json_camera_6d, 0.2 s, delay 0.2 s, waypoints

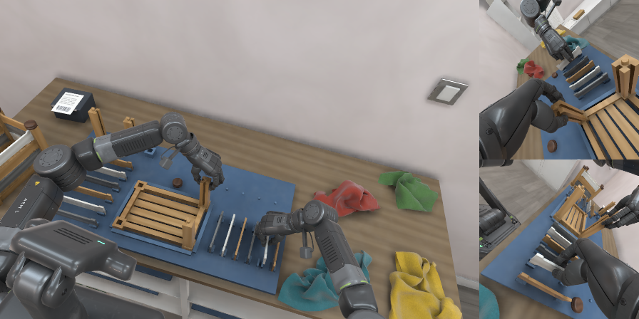R 84 252 1001, -11 62 77, -96 -26 7, 1, tips 15 38 125, 24 53 127, 7 55 126, -10 42 56, -22 42 51. L -103 75 1016, -11 62 78, -96 -27 9, 23, tips 15 -26 124, 24 -64 125, 6 -64 125, -10 -42 56, -22 -42 51. Base. Camera 1003, 11 -63 -77
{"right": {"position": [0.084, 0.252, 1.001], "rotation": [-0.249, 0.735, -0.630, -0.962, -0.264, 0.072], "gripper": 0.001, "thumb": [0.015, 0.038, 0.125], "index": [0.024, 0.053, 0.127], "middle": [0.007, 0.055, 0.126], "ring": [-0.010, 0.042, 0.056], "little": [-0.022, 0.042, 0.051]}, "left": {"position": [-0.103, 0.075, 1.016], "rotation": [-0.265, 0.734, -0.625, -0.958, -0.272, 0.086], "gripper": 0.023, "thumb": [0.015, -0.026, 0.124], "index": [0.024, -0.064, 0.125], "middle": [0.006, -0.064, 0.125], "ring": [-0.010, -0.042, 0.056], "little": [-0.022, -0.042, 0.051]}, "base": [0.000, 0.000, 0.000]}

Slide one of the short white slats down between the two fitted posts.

{"right": {"position": [0.086, 0.237, 0.984], "rotation": [-0.248, 0.730, -0.637, -0.962, -0.265, 0.071], "gripper": 0.001, "thumb": [0.017, 0.051, 0.121], "index": [0.022, 0.045, 0.123], "middle": [0.006, 0.050, 0.123], "ring": [-0.010, 0.043, 0.055], "little": [-0.021, 0.040, 0.053]}, "left": {"position": [-0.103, 0.075, 1.017], "rotation": [-0.265, 0.734, -0.625, -0.958, -0.272, 0.086], "gripper": 0.009, "thumb": [0.016, -0.026, 0.124], "index": [0.024, -0.064, 0.126], "middle": [0.006, -0.063, 0.125], "ring": [-0.010, -0.041, 0.057], "little": [-0.022, -0.042, 0.051]}, "base": [0.000, 0.000, 0.000]}
